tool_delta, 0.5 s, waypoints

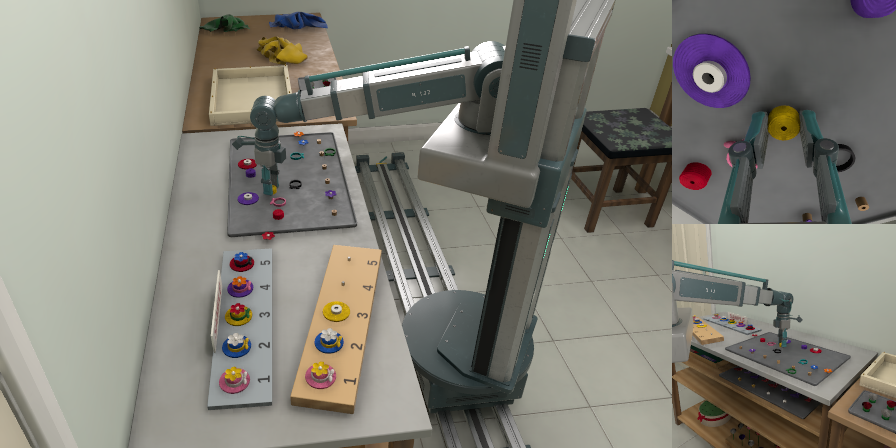R -188 918 1422, 0 100 0, 34 0 94, 29. Base. Camera 944, 0 59 80, 100 0 0

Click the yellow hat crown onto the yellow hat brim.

R475471439500500499472 B500500500
